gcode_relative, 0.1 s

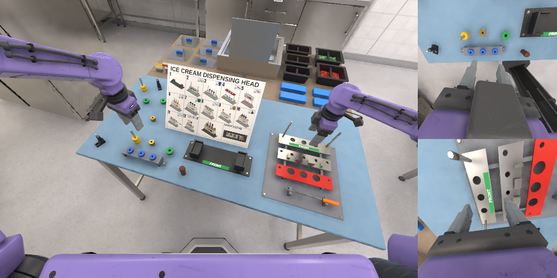R 555 -437 103, -1 0 -100, -96 29 1, 72. L 523 267 221, 3 -2 -100, -50 -87 0, 46. Base. Head 0 55. Camera 123 -1 693, 57 0 -82, 0 -100 0

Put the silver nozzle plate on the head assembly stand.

T1 G91 G1 X1.1 Y0.1 Z-8.1
T2 G91 G1 X-0.3 Y10.5 Z-14.6 A0.1 B-0.4 C-4.1 S45.9
